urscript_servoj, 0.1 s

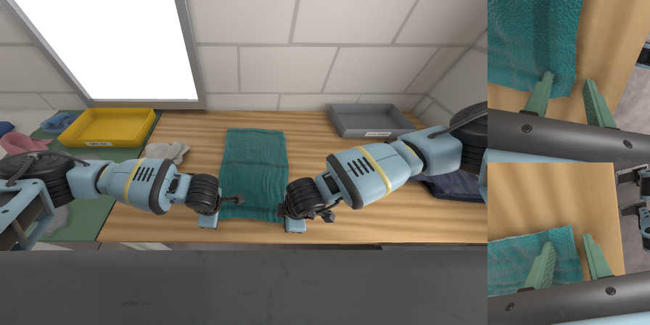R joints 112 31 -128 126 -117 61 17, 340 -143 822, 9 -1 -100, -99 7 -9, 36. L joints 91 31 -103 120 59 -80 0, 351 95 821, 9 0 -100, -99 8 -9, 39. Torso joints 462. Base. Head 0 52. Camera 153 0 1372, 62 0 -79, 0 -100 0
servoj([1.9491, 0.5344, -2.2331, 2.1982, -2.0502, 1.0713, 0.3037]) # right
rq_move(172) # right
servoj([1.5810, 0.5358, -1.7961, 2.1011, 1.0330, -1.3918, 0.0067]) # left
rq_move(165) # left
set_torso([0.462])
set_base([0.000, 0.000, 0.0000])
set_head([-0.0002, 0.9068])

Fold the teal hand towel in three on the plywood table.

servoj([1.9468, 0.5332, -2.2332, 2.1960, -2.0518, 1.0709, 0.3037]) # right
servoj([1.5790, 0.5359, -1.7967, 2.0995, 1.0311, -1.3905, 0.0060]) # left
